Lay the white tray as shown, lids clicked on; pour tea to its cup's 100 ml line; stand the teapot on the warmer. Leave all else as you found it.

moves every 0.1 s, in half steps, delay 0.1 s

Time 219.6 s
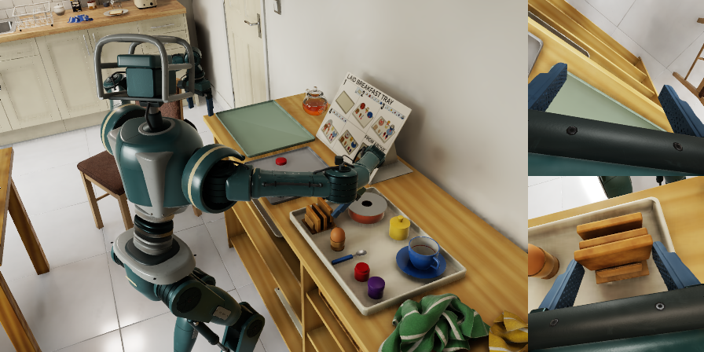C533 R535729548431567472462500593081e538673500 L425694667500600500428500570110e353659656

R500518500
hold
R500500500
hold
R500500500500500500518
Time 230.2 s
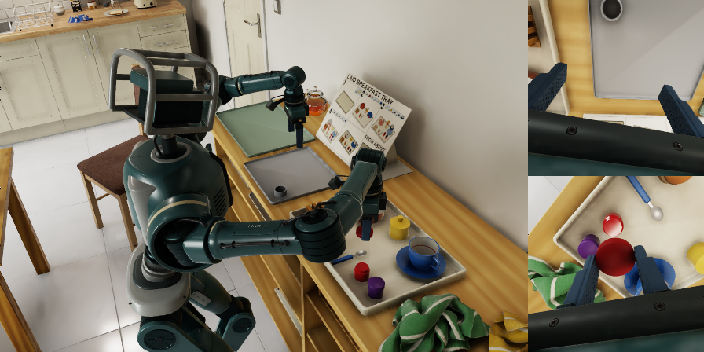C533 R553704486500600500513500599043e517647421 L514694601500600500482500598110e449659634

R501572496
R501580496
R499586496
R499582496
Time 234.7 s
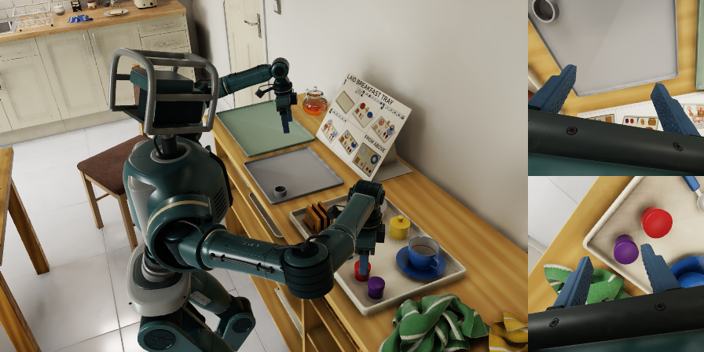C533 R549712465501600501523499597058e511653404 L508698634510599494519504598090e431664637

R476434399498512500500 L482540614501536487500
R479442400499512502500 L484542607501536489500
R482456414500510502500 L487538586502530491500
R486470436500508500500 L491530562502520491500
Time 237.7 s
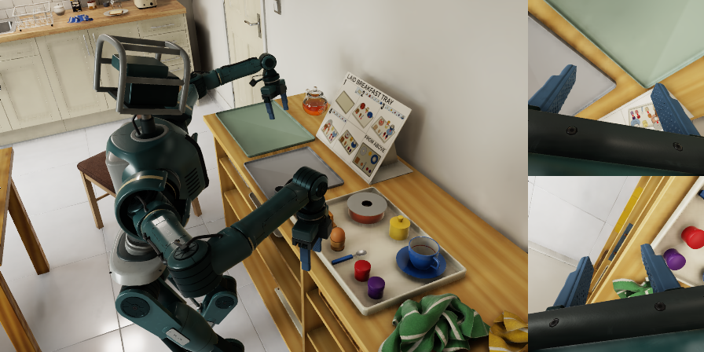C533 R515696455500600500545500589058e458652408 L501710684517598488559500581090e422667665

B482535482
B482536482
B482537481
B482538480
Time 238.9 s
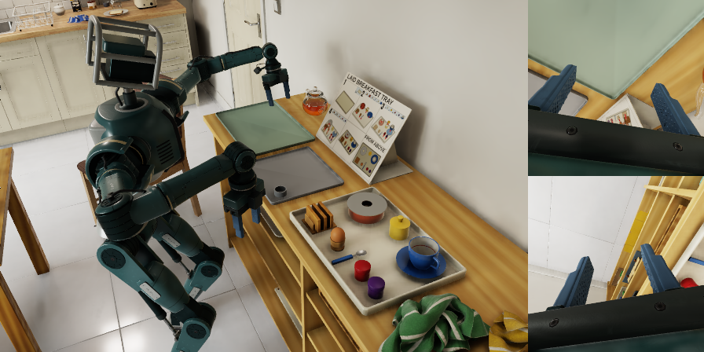C533 R475696487500600500560500580058e412652449 L503710715514598485573500569090e421667710

B479542479
B480541479
B480541479
B480541479
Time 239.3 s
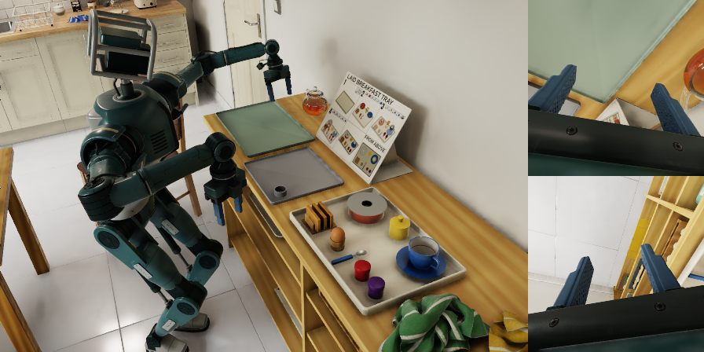C533 R462696500500600500565500576058e397652466 L505710726513598484577500564090e423667726

B480541479
B480540479
B481539480
B481539480
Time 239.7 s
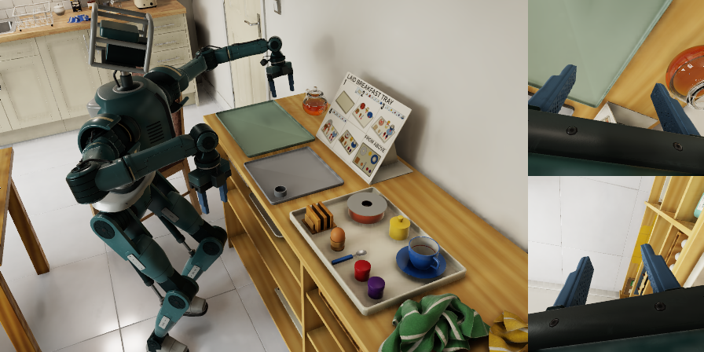C533 R452696512500600500569500572058e384652484 L507710735512598483580500559090e426667741

B482538481
B482537481
B482535482
B483534482
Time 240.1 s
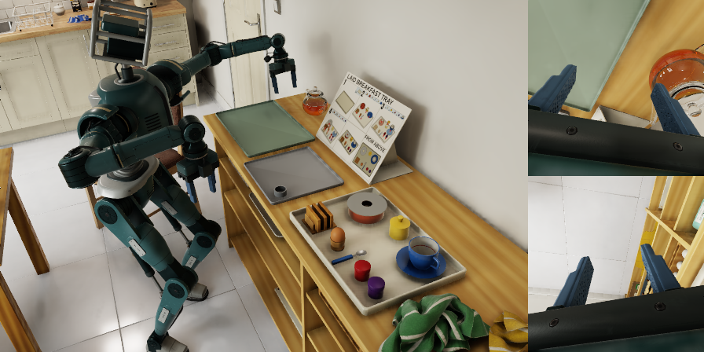C533 R441696527500600500574500567058e372652501 L510710745511598483584500554090e429667756

B484533483
B484532484
B485531484
B486529485
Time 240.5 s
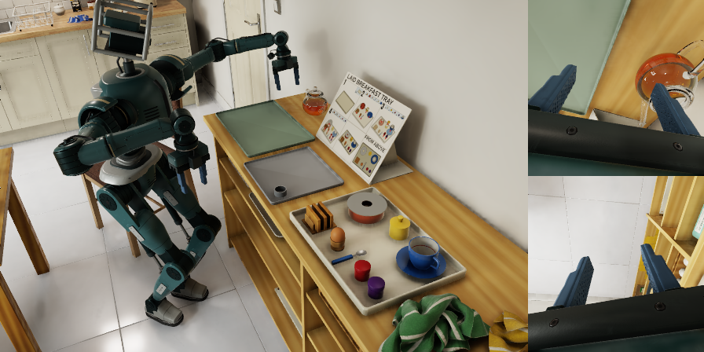C533 R433696539500600500577500564058e363652517 L513710754510598482587500550090e433667768

B486527486
B487525487
B488524488
B489522489
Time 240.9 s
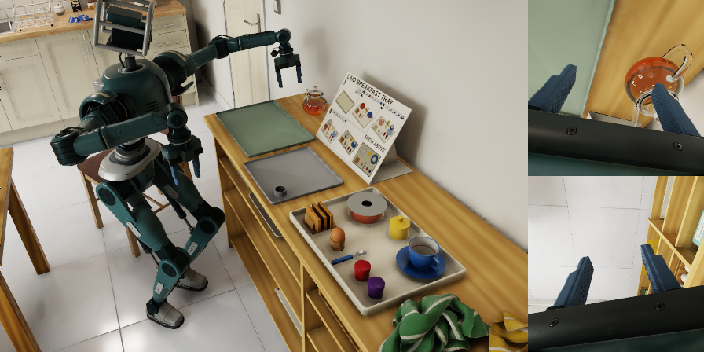C533 R427696549500600500580500560058e356652530 L516710760510598482589500546090e436667778

B490520489
B491518490
B492517491
B492515493
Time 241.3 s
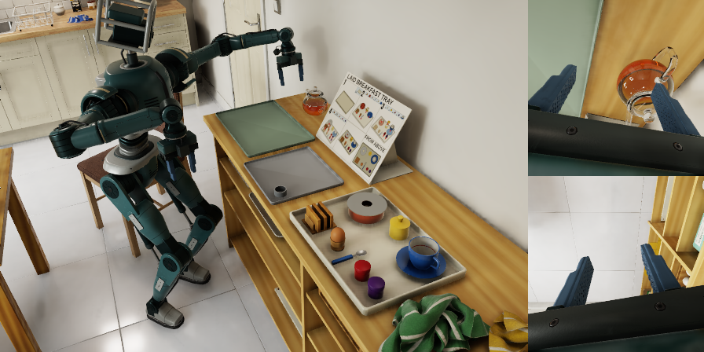C533 R423696556500600500582500558058e351652540 L518710764509598481590500543090e439667785

B493512494
B495510495
B496508496
B497506497
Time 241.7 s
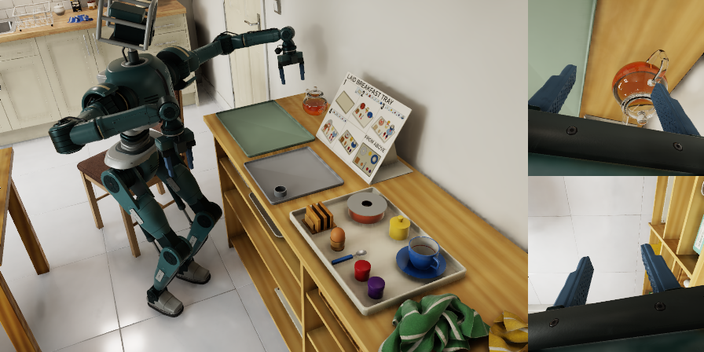C533 R420696561500600500583500556058e348652547 L519710767509598481591500542090e441667790

B498504498
hold
hold
hold
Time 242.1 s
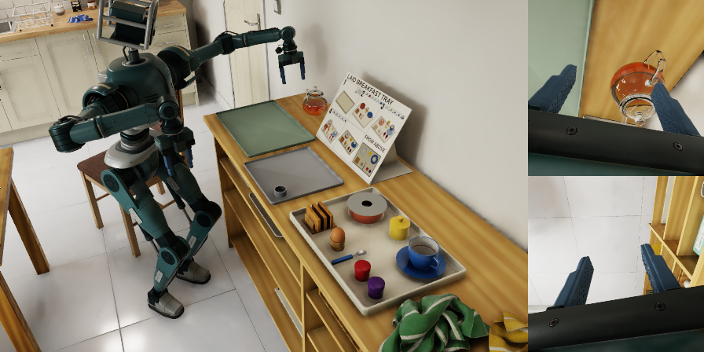C533 R420696562500600500583500556058e347652549 L520710768509598481591500541090e442667792

hold
L517510504500502500464
L539520509
L559530512500504500500
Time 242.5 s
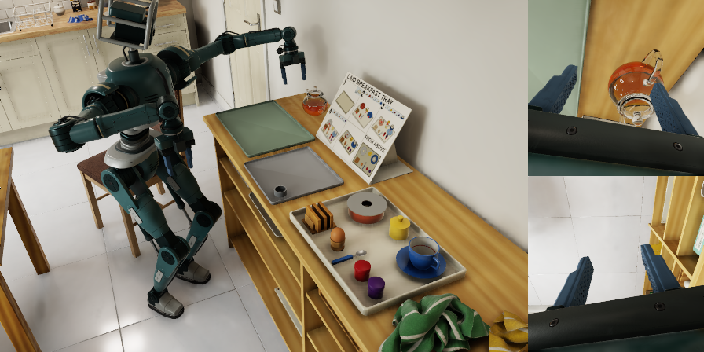C533 R420696562500600500583500556058e347652549 L522711769508598481591500541083e443667791

L565534512500506500500
L561530511
L548526508500504500500
L526532506500502498500
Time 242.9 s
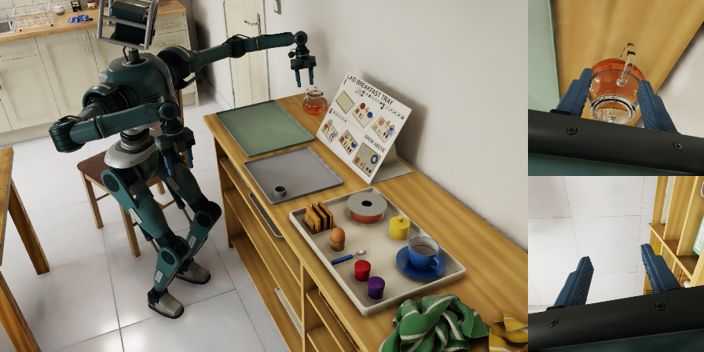C533 R420696562500600500583500556058e347652549 L535717771507598481593501538054e454668780

L509544502
L500554502
L501556498
L504546493
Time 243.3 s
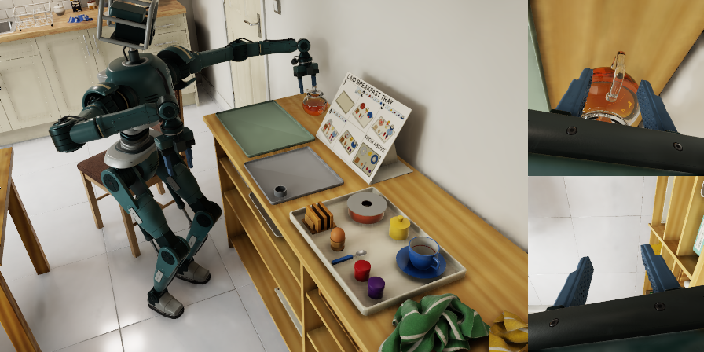C533 R420696562500600500583500556058e347652549 L537727772508598480593500537054e458671776

L505530488
L504514491
hold
hold
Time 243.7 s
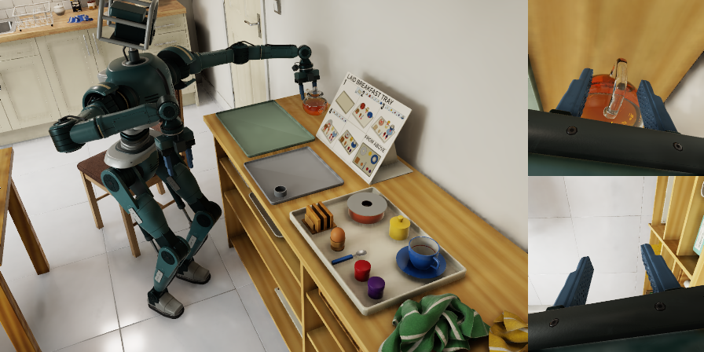C533 R420696562500600500583500556058e347652549 L538733770508598480593500537054e459674775

L500500500500500500460
L500500500500500500460
L500500500500500500460
L500500500500500500460
L498500500500500500465
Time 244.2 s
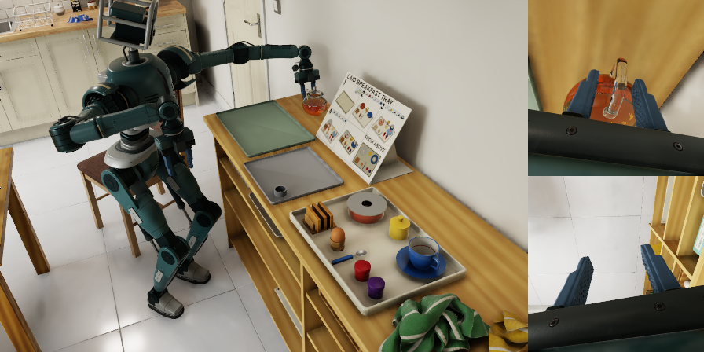C533 R420696562500600500583500556058e347652549 L538733770508598480593500537040e459674775

hold
hold
hold
hold
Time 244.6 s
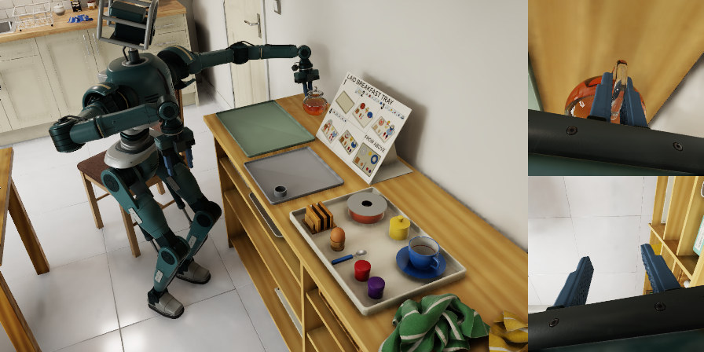C533 R420696562500600500583500556058e347652549 L537733770508598480593500537010e458674775

hold
L502492500
L502486500
L502480500
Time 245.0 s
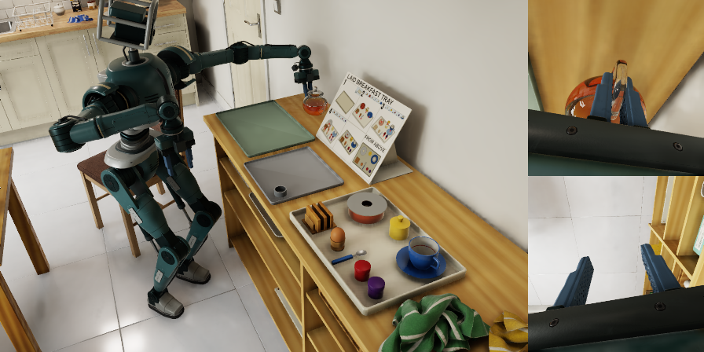C533 R420696562500600500583500556058e347652549 L537733770508598481593500537010e458674775

L500476498
hold
L500484500
hold
